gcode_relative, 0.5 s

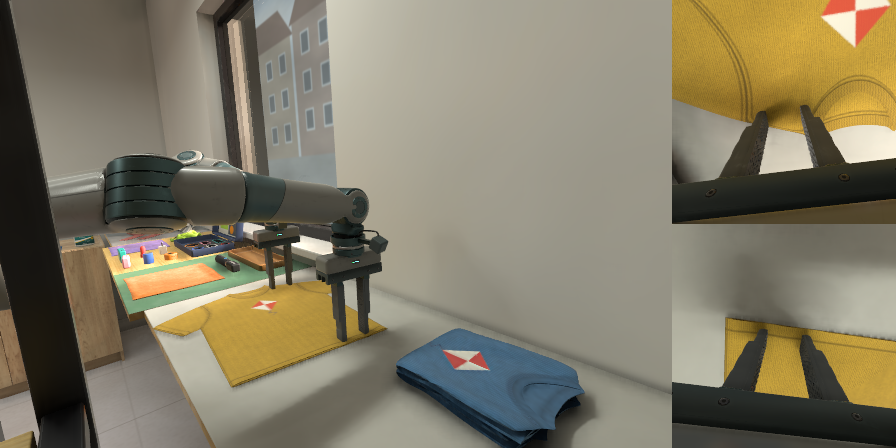R 756 -416 15, 0 0 -100, -99 -14 0, 43. L 701 -32 14, 0 0 -100, -99 -15 0, 43. Base. Camera 478 -1025 353, 38 91 -17, 92 -39 -6

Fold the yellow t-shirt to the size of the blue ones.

T1 G91 G1 X-0.2 Y0.1 Z0.3 A0.0 B-0.2 C0.0 S40.2
T2 G91 G1 X0.1 Y0.0 Z-0.6 A0.0 B0.0 C0.0 S39.7
